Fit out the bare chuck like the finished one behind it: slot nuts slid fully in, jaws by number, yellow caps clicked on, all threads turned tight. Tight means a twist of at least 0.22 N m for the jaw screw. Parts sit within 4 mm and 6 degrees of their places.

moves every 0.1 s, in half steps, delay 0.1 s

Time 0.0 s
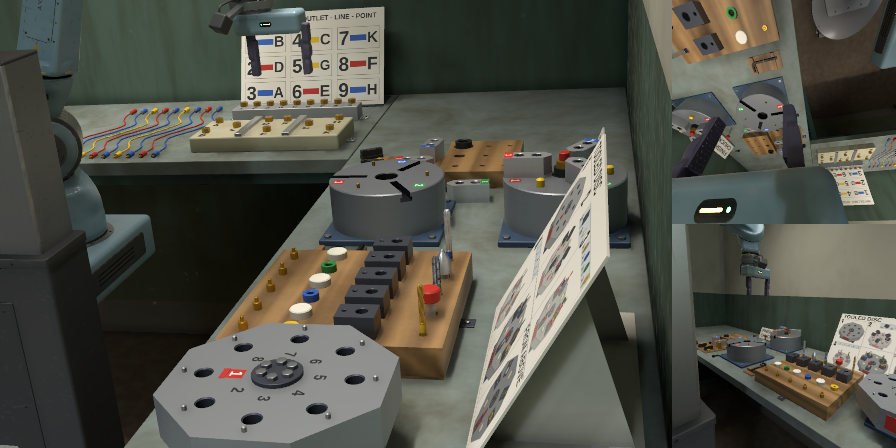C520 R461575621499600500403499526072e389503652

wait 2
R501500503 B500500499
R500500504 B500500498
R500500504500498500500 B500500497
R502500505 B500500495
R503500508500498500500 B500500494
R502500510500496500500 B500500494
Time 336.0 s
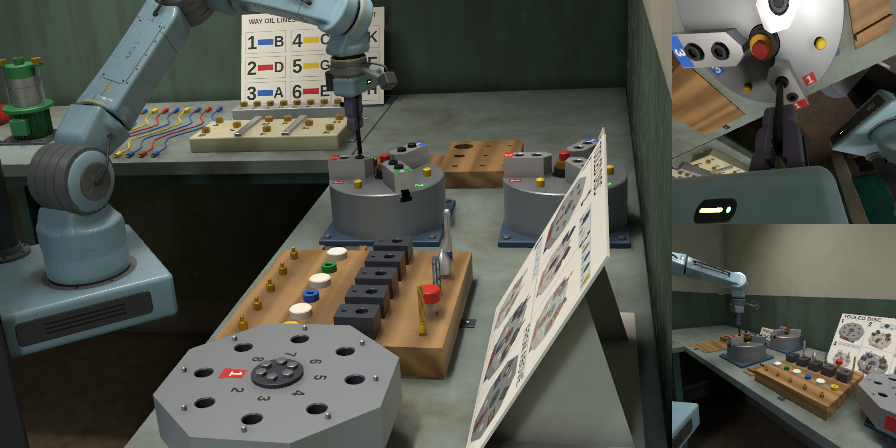C520 R496612668500600500449500414007e423549703

R501500494500398500500
R504498496500392500500
R504498496500392500500
R504498497500388500500
R504500500500388500500
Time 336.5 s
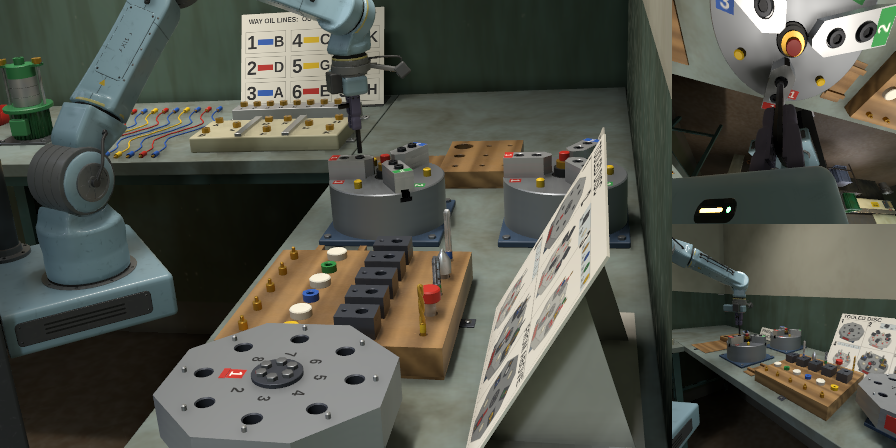C520 R497612667500600500548500412007e421537687

R504500500500388500500
R504500500500390500500
R504498500500390500500
R505498503498390499500
R504498504498388499500
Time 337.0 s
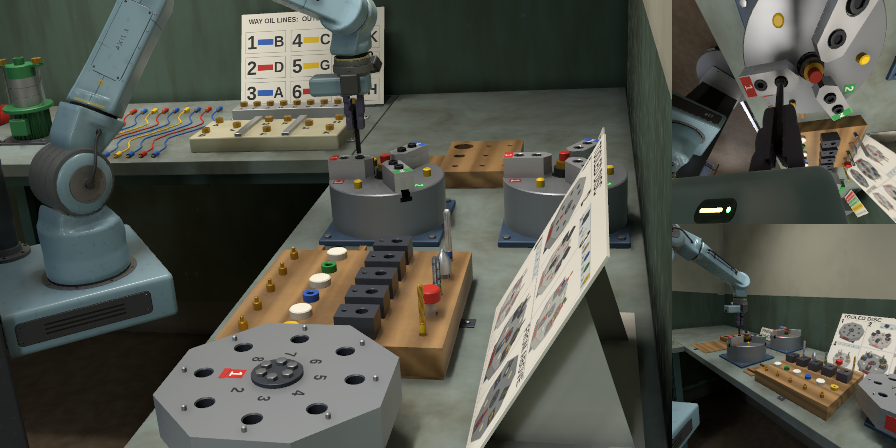C520 R498612667500600500599500488007e422532676

R502498505500390500500
R502500505500392500500
R502500505500388500500
R500500504498390499500
R498500504498388499500
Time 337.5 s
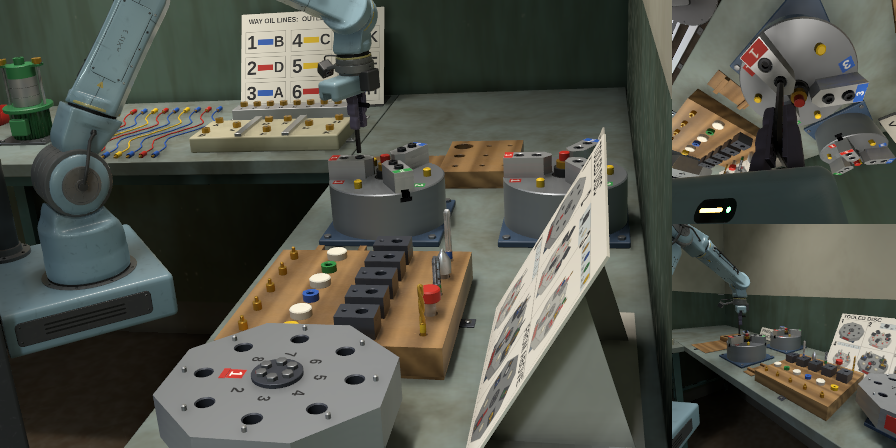C520 R499612668500600500550500587007e423529666

R496500504500388500500
R496500504500390500500
R496500504498388499500
R495498502498390499500
R496498500500390500500
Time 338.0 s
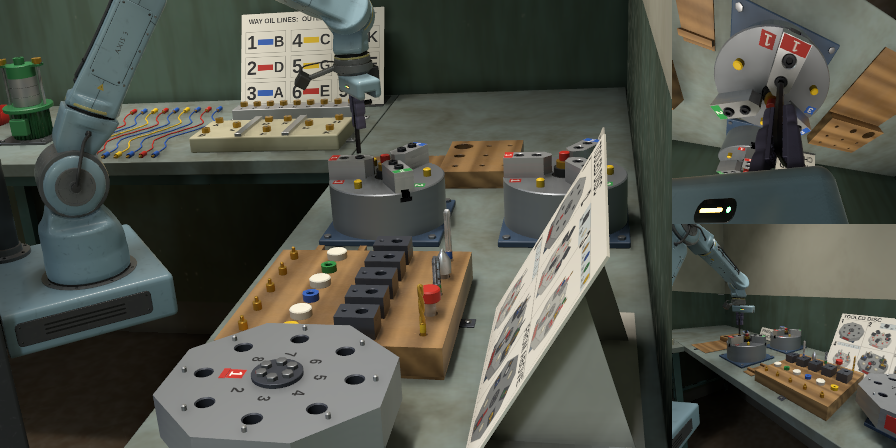C520 R498612669501600500458500591007e423528660

R496500500500394500500
R494500499500396500500
R495500497500394500500
R496500496500394500500
R496500498500394500500
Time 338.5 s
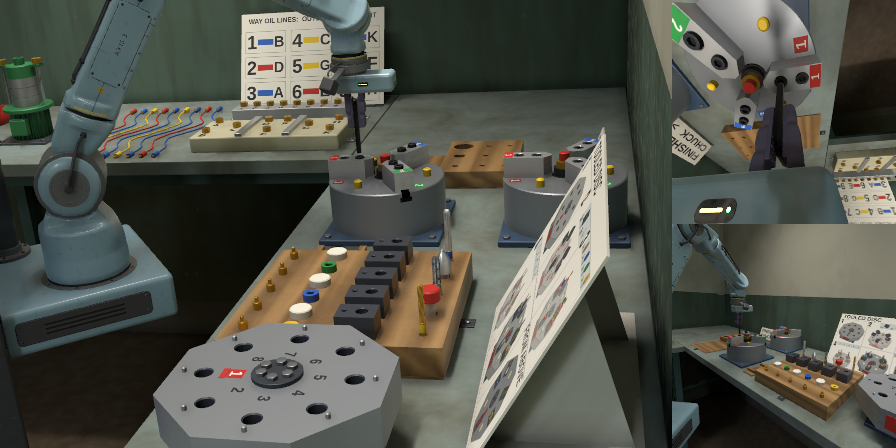C520 R497612669500600500401500512007e423527653

R497500496500394500500
R498500495500404500500
R497500496500422500500
R499500497500444500500
R501506498500468500500
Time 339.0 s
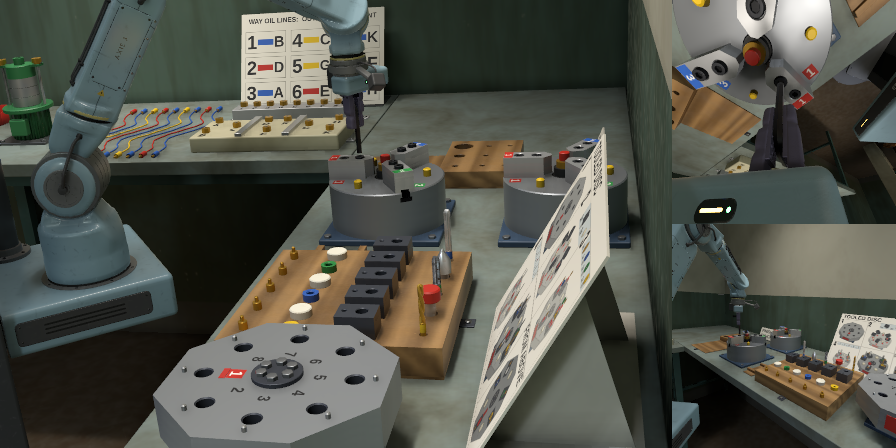C520 R496612668499600500430500429007e424527647

R501510498500486500500
R500510500
R500508500
R500508500500504500500
R502510501
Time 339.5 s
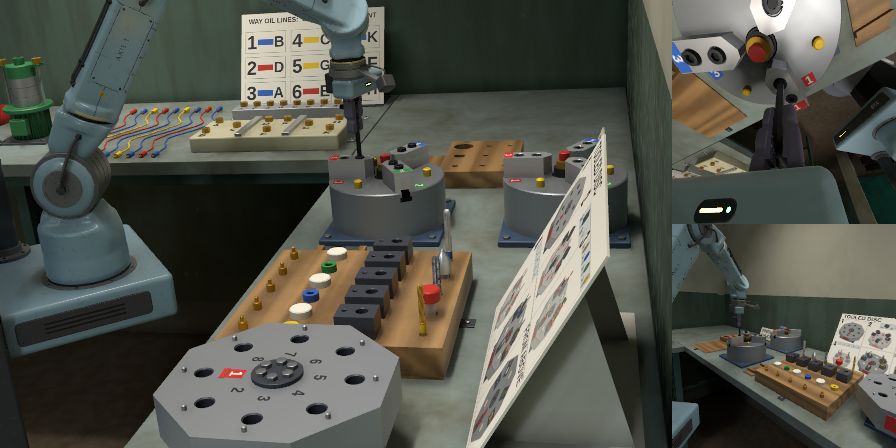C520 R496613668500600500441500419007e425528646

R502512501500504500500
hold
R500512500
hold
R500510500
R500506500
